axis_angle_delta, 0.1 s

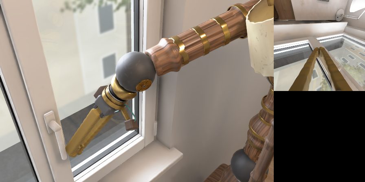R 330 601 1256, 38 41 -83, -16 91 38, 0. Camera -187 832 1865, 59 -54 -60, -68 -73 0

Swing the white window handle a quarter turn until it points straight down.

position: -1.6 -2.9 1.3; rotation: -0.63 0.78 0.00 3.5; gripper: 4.0
